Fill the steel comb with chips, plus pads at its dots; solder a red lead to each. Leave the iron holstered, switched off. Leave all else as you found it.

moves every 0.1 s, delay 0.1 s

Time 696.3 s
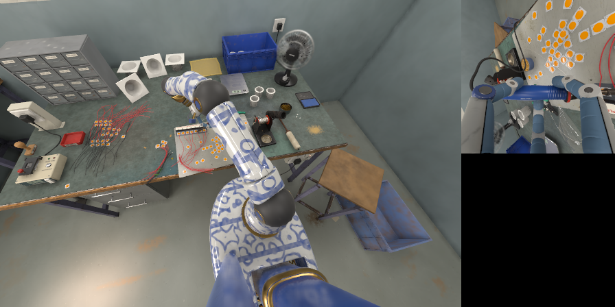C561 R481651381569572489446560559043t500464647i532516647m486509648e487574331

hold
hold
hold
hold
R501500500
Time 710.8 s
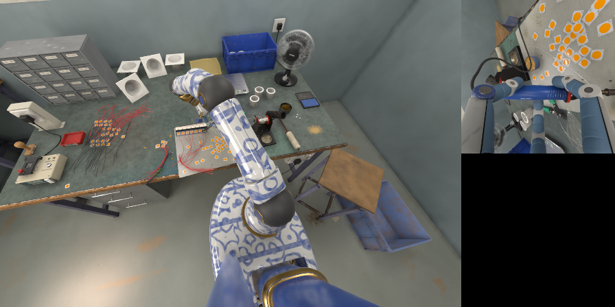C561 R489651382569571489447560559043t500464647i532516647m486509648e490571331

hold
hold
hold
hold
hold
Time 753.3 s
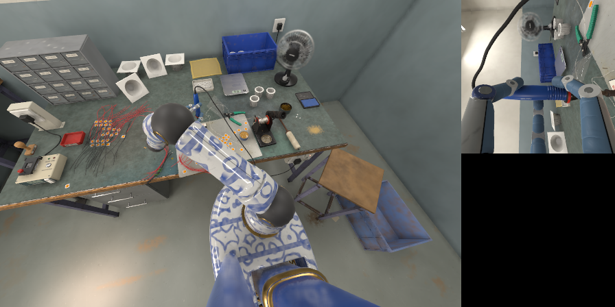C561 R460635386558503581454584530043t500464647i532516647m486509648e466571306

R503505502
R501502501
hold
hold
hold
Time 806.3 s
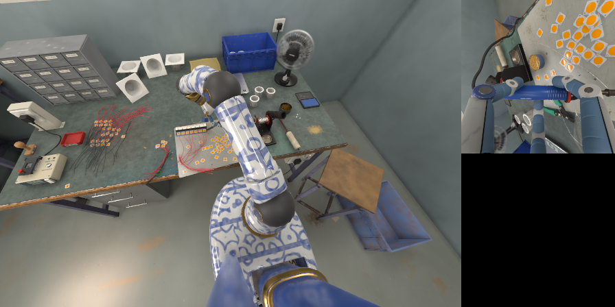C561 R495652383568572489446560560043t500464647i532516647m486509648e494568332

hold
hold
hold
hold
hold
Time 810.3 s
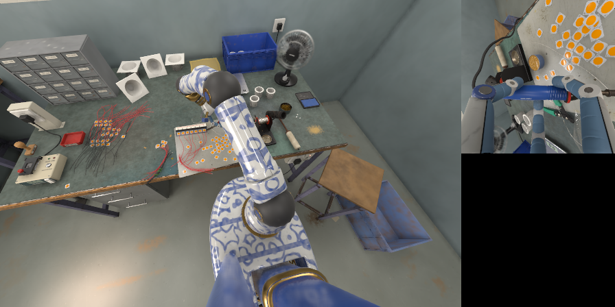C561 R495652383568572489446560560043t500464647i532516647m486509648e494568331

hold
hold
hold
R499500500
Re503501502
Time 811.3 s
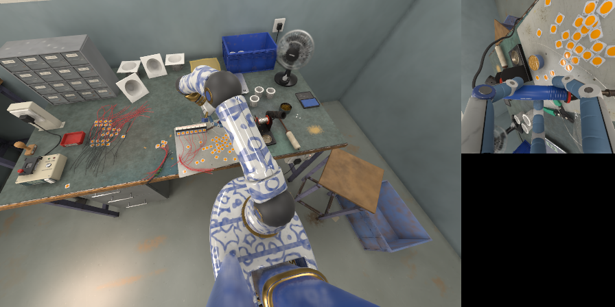C561 R494652383568572489446560560043t500464647i532516647m486509648e495568332

hold
hold
hold
hold
hold
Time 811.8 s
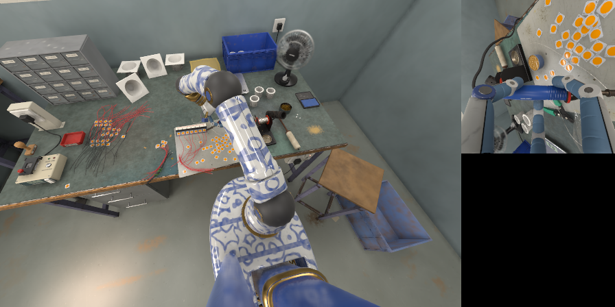C561 R494652383568572489446560560043t500464647i532516647m486509648e495568332

hold
hold
hold
hold
hold
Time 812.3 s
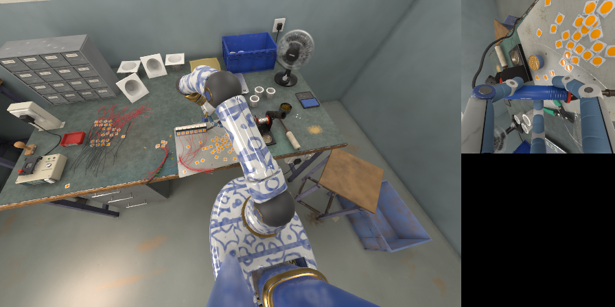C561 R494652383568572489446560560043t500464647i532516647m486509648e495568332

hold
hold
hold
hold
hold
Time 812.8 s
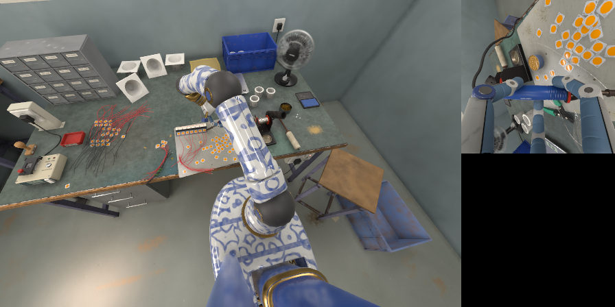C561 R494652383568572489446560560043t500464647i532516647m486509648e495568332

hold
hold
hold
hold
hold
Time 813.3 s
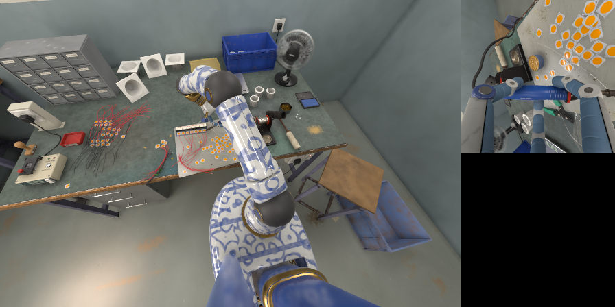C561 R494652383568572489446560560043t500464647i532516647m486509648e495568332

R500496499
R501494500
R504494500
R506496501
hold
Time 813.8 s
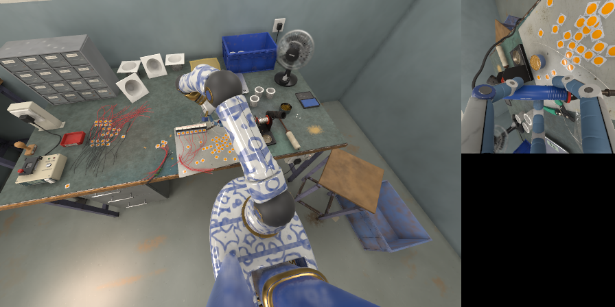C561 R495651383568572489446560559043t500464647i532516647m486509648e495567332

R502499501
hold
hold
hold
hold
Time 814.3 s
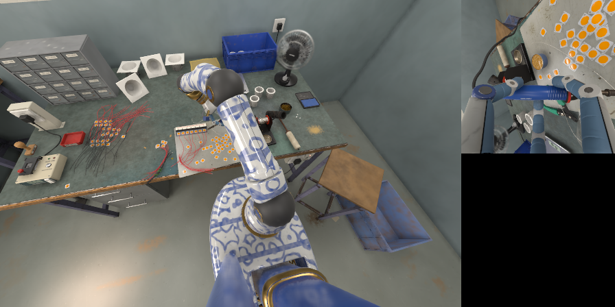C561 R496650383568572489446560560043t500464647i532516647m486509648e496567332

hold
R499502498
R498504497
R498504497
R499502499
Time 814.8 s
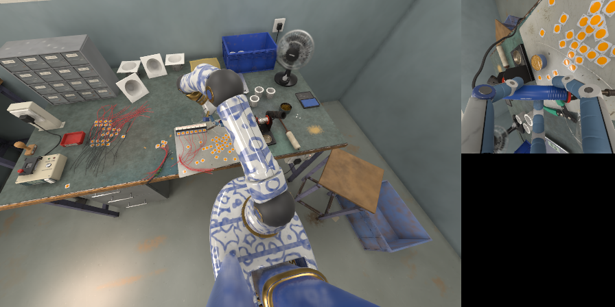C561 R496651382568572489446560560043t500464647i532516647m486509648e495567332

hold
R499500500
hold
hold
hold
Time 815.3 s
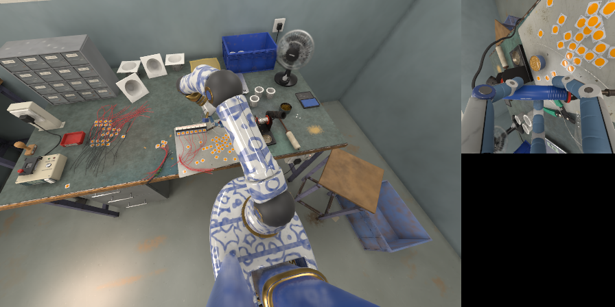C561 R495652382568572489446560560043t500464647i532516647m486509648e495567332

R499499500
hold
R499500499
hold
hold
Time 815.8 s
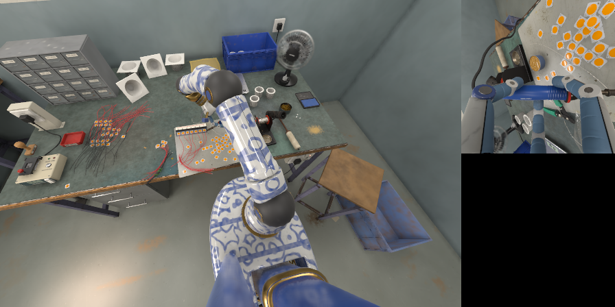C561 R495652382568572489446560559043t500464647i532516647m486509648e495568332

R500499500
hold
hold
hold
R500498500
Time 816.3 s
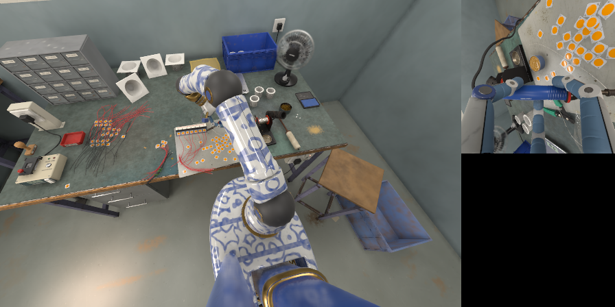C561 R495652382568572489446560560043t500464647i532516647m486509648e495567332

R500497501
R499497503
R497499504
R497501503
R499502501
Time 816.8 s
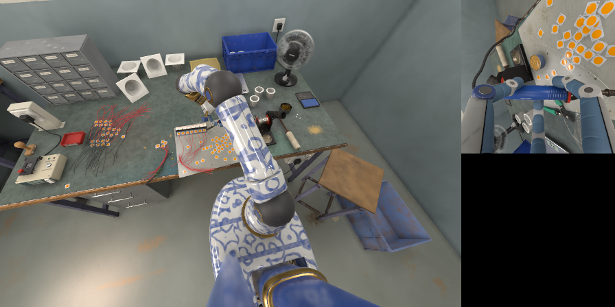C561 R494651383568572489446560559043t500464647i532516647m486509648e495568332

R500502500
hold
R500500500
hold
hold
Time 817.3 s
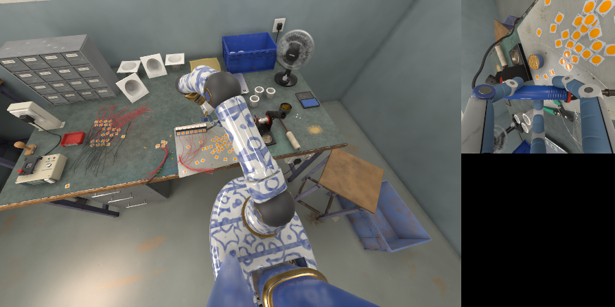C561 R494652383568572489446560560043t500464647i532516647m486509648e494569332

hold
R500500499
hold
hold
hold
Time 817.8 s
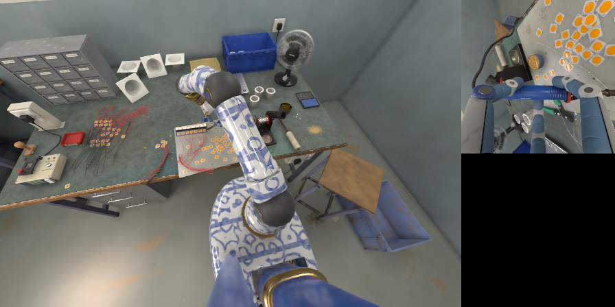C561 R494652383568572489446560560043t500464647i532516647m486509648e494569332

hold
R501500499
hold
hold
R500499500
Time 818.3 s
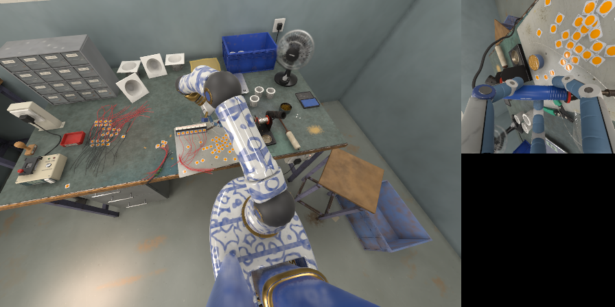C561 R494652383568572489446560560043t500464647i532516647m486509648e494569332

hold
hold
hold
hold
hold
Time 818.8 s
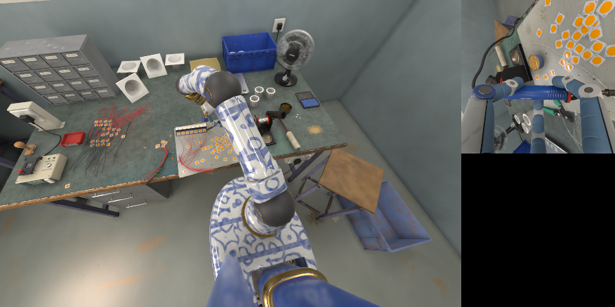C561 R494652383568572489446560560043t500464647i532516647m486509648e494569332

R500500499
hold
hold
hold
hold
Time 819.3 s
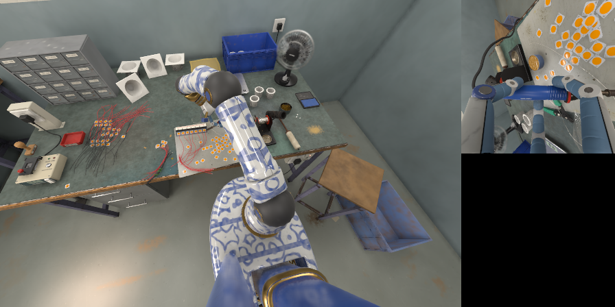C561 R494652383568572489446560560043t500464647i532516647m486509648e494568332

hold
hold
hold
hold
hold
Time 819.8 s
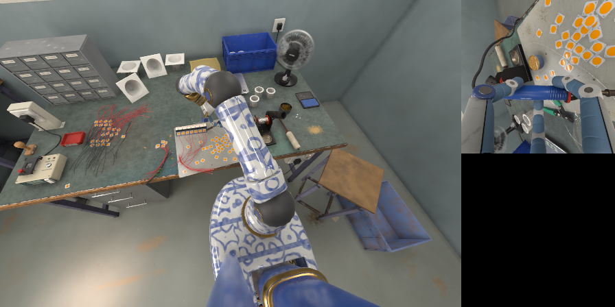C561 R494652383568572489446560560043t500464647i532516647m486509648e494568332

hold
R500499499
hold
hold
hold
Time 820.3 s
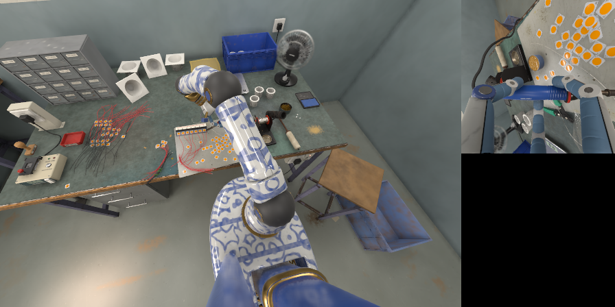C561 R494652382568572489446560560043t500464647i532516647m486509648e494568332

hold
hold
hold
hold
hold
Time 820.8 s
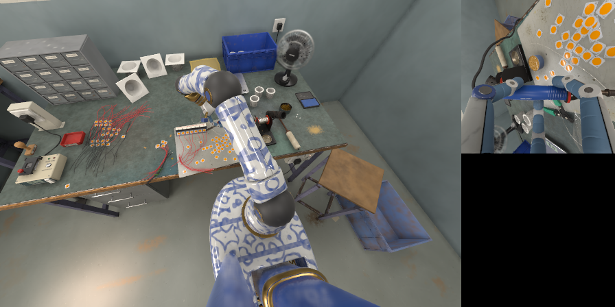C561 R494652382568572489446560560043t500464647i532516647m486509648e494568332

hold
hold
hold
hold
hold
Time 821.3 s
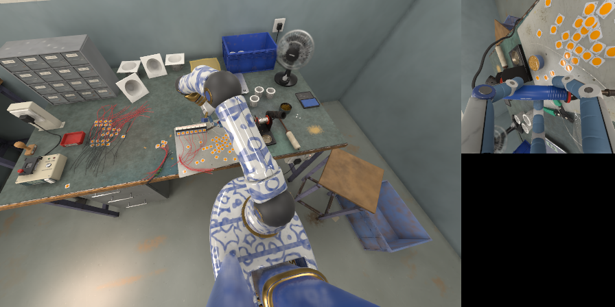C561 R494652382568572489446560560043t500464647i532516647m486509648e494568332

hold
hold
hold
hold
hold
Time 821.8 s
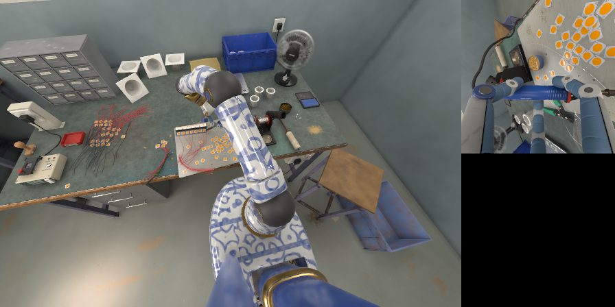C561 R494652382568572489446560560043t500464647i532516647m486509648e494568332

hold
hold
hold
hold
hold
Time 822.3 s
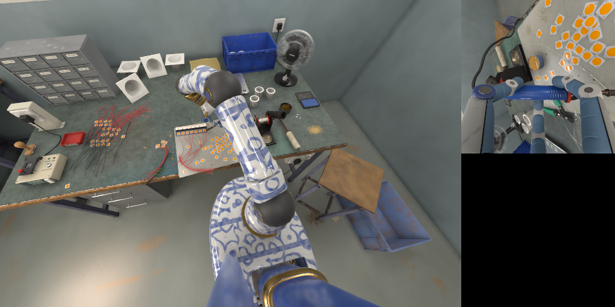C561 R494652382568572489446560560043t500464647i532516647m486509648e494568332

hold
hold
hold
R500497500
R501494500
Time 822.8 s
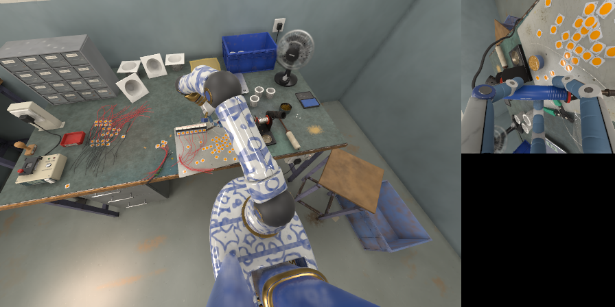C561 R494652382568572489446560560043t500464647i532516647m486509648e494568332

R504494501
R506496501
R505498501
hold
hold
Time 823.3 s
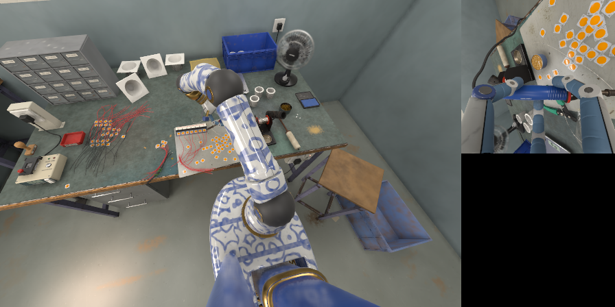C561 R496650383568572489446560560043t500464647i532516647m486509648e496567331

hold
hold
hold
hold
R500503499
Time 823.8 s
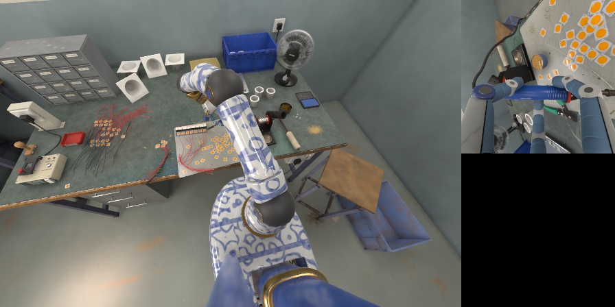C561 R496650383568572489446560560043t500464647i532516647m486509648e496567331

R500505498
R500504498
R500502498
R500501499
R499500500
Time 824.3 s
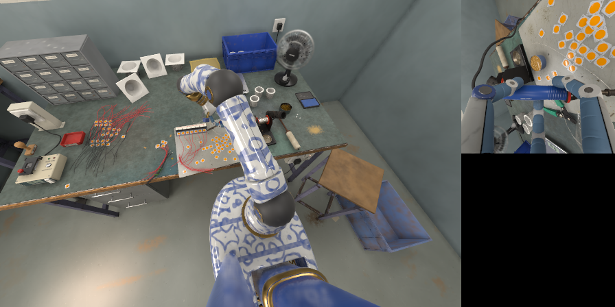C561 R496651382568572489446560560043t500464647i532516647m486509648e495567332

hold
R499500500
R499500500
hold
R499499499
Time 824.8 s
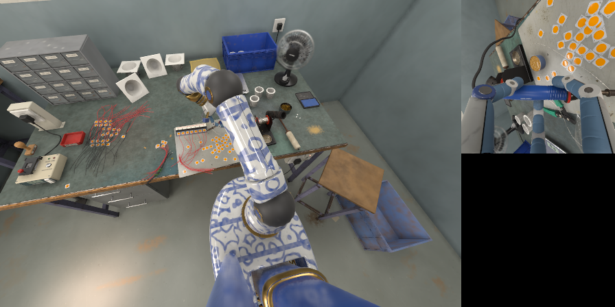C561 R496652382568572489446560560043t500464647i532516647m486509648e495567332

R499499499
hold
hold
hold
hold
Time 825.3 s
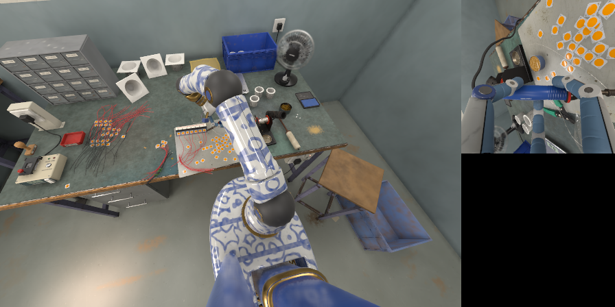C561 R495652382568572489446560560043t500464647i532516647m486509648e495567332

hold
R500498500
R500497501
R499497502
R497499502
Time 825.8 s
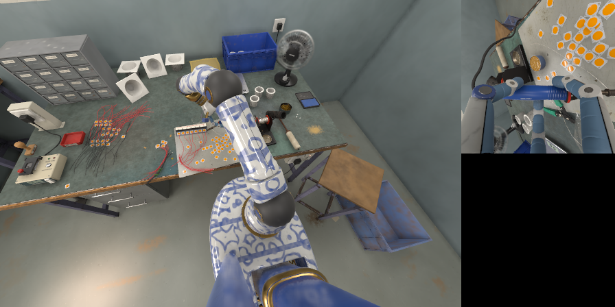C561 R495651382568572489446560559043t500464647i532516647m486509648e495567331

R497501502
hold
R500501500
hold
hold
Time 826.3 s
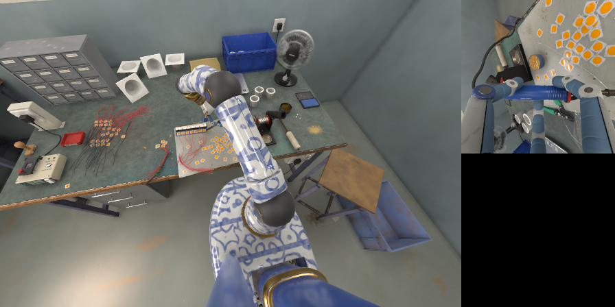C561 R494651383568572489446560560043t500464647i532516647m486509648e494568332

R500500500
hold
hold
hold
hold
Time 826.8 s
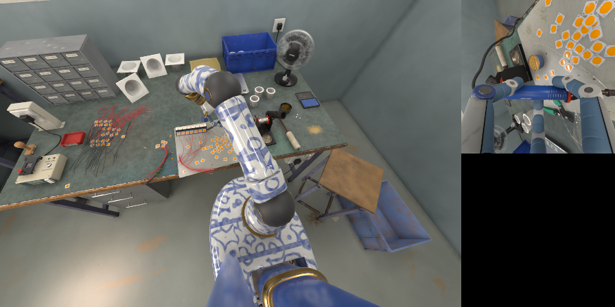C561 R494652383568572489446560560043t500464647i532516647m486509648e494568332

hold
R501500500
hold
R501500500
hold
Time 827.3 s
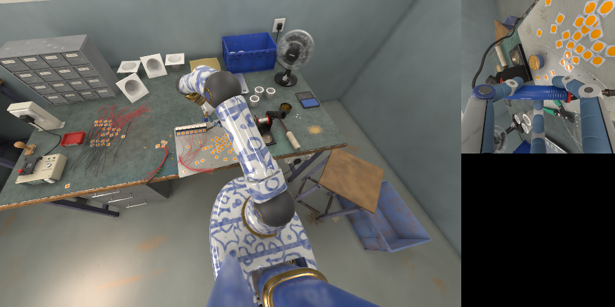C561 R494652383568572489446560560043t500464647i532516647m486509648e494568332

hold
hold
hold
hold
hold
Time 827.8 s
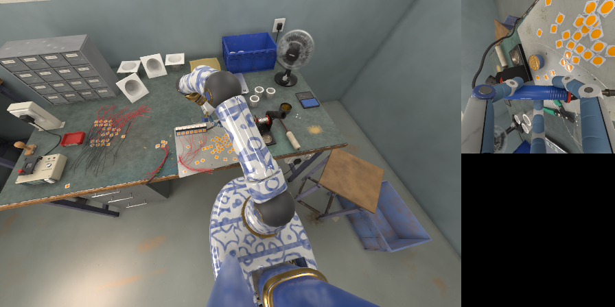C561 R495652383568572489446560560043t500464647i532516647m486509648e494568332

hold
hold
hold
hold
hold
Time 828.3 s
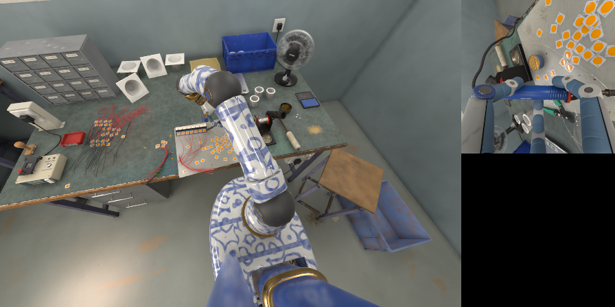C561 R495652383568572489446560560043t500464647i532516647m486509648e494568332

hold
hold
hold
hold
hold
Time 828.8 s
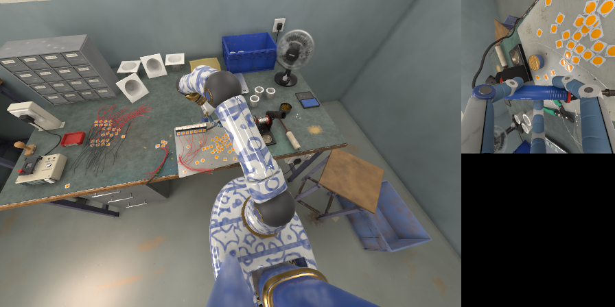C561 R495652383568572489446560560043t500464647i532516647m486509648e494568332

hold
hold
hold
hold
hold
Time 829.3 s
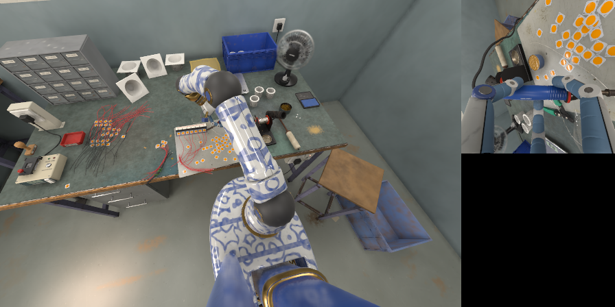C561 R495652383568572489446560560043t500464647i532516647m486509648e494568332

hold
hold
hold
hold
hold
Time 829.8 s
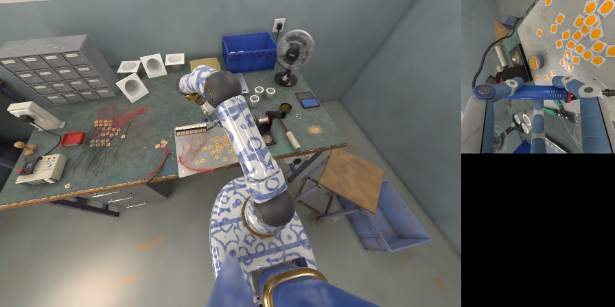C561 R495652383568572489446560560043t500464647i532516647m486509648e494568332

hold
hold
R500500499
hold
hold
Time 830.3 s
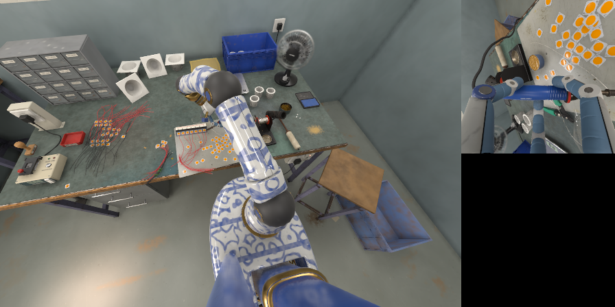C561 R495652383568572489446560560043t500464647i532516647m486509648e494568332

hold
hold
hold
hold
hold
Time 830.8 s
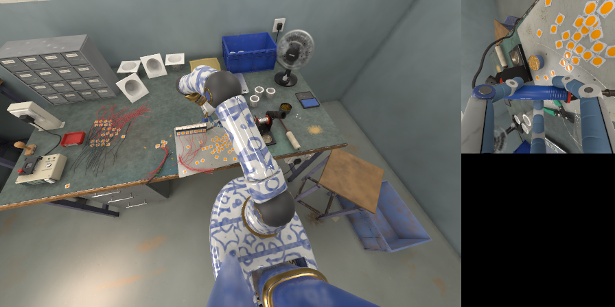C561 R495652383568572489446560560043t500464647i532516647m486509648e494568332

hold
hold
hold
hold
hold
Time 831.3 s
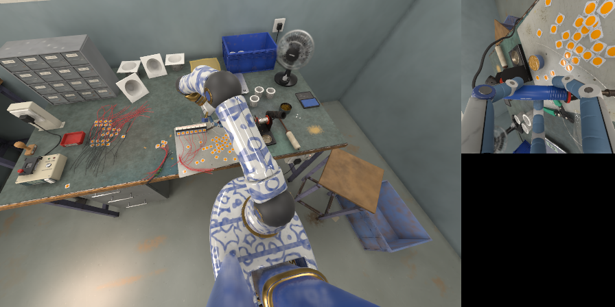C561 R495652383568572489446560560043t500464647i532516647m486509648e494568332

hold
hold
hold
hold
hold
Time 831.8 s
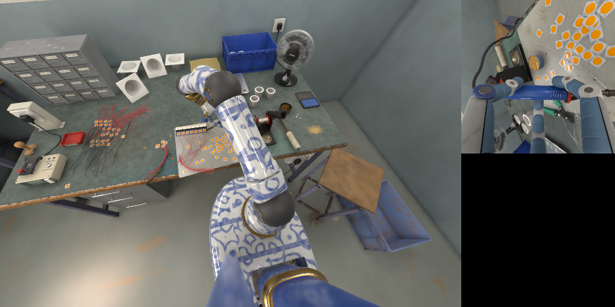C561 R495652383568572489446560560043t500464647i532516647m486509648e494568332

hold
hold
hold
hold
hold
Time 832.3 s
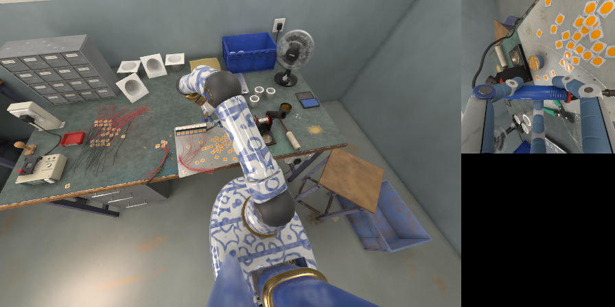C561 R495652383568572489446560560043t500464647i532516647m486509648e494568332

hold
hold
hold
hold
hold
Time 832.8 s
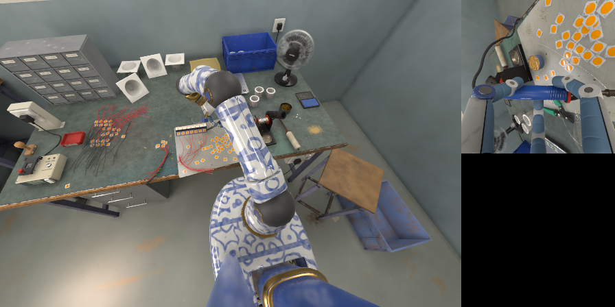C561 R495652383568572489446560560043t500464647i532516647m486509648e494568332

hold
hold
hold
hold
hold
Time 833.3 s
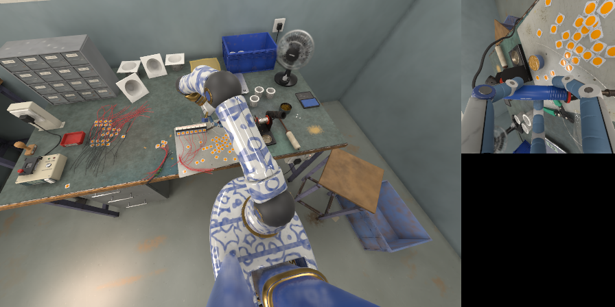C561 R495652383568572489446560560043t500464647i532516647m486509648e494568332

hold
hold
hold
R500497500
R500494500
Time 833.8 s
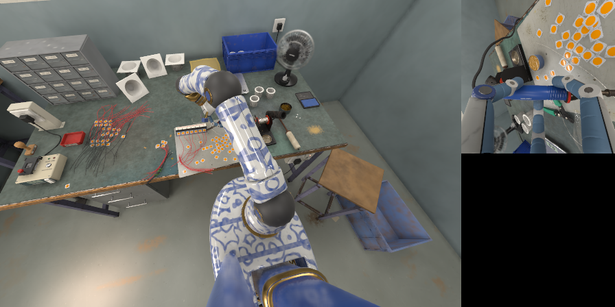C561 R495652383568572489446560560043t500464647i532516647m486509648e494568332

R503494500
R506496501
R505498501
hold
hold
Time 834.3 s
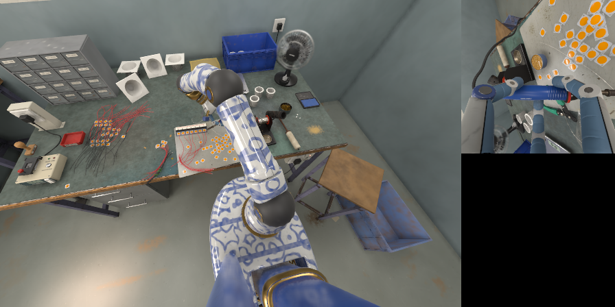C561 R496650383568572489446560560043t500464647i532516647m486509648e495567331

hold
hold
hold
hold
R497501499
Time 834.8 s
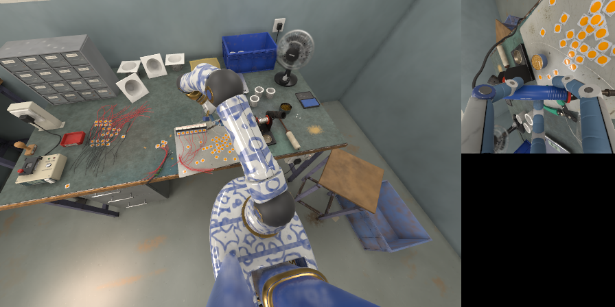C561 R496650383568572489446560560043t500464647i532516647m486509648e495567331

R495503498
R496502498
hold
hold
hold
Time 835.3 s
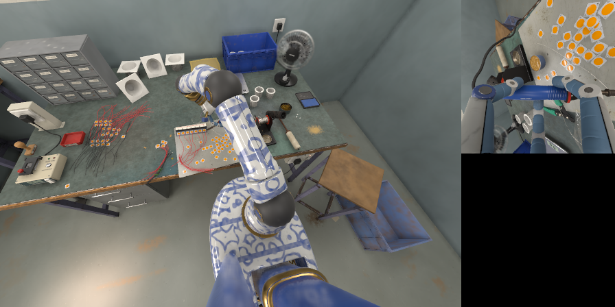C561 R495651382568572489446560560043t500464647i532516647m486509648e495567331

hold
R499500500
R499501500
hold
hold
